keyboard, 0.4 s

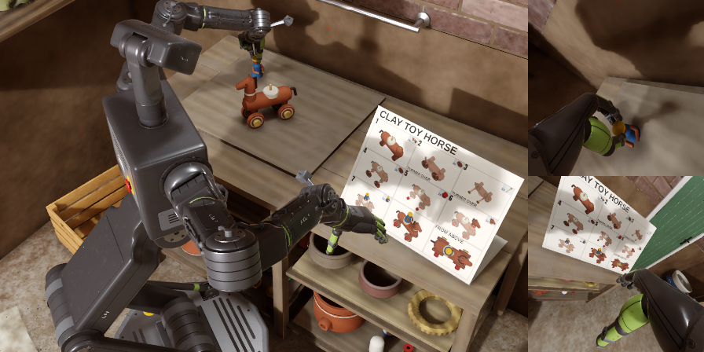R 169 1162 974, 0 100 0, 91 0 41, 96, tips 15 -12 123, 21 106 124, 4 106 125, -13 107 122, -28 104 102. L -64 1267 1885, 0 100 0, 32 0 -95, 21, tips 16 -28 124, 24 -64 125, 6 -65 125, -10 -40 61, -21 -39 55. Base. Camera 1359, -2 70 72, 100 3 0

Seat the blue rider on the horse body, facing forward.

L> d1 r5 w1 x15 middle 0 0 1 ring 0 -1 -4 little -1 -1 -3
